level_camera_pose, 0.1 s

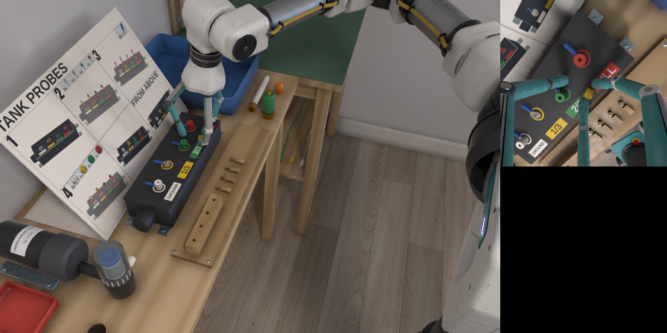R -108 666 709, -15 99 2, 98 15 -16, 35, tips 0 -31 200, 18 10 200, -17 10 200. Base. Camera 741, 1 73 68, 100 -1 0
R473667427485599502598515484035t500500500i500500500m500500500 B500500500

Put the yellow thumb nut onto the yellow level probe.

R473667427499600500599501484035m500501500
